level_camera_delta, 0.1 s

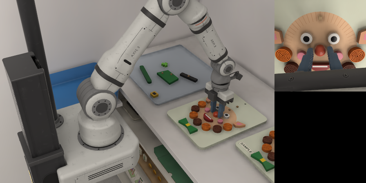R 292 934 1151, 0 100 0, 55 0 -84, 30. Base. Camera 1808, -2 58 81, 100 3 0

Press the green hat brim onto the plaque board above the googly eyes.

R497484502500499500500 B500500500
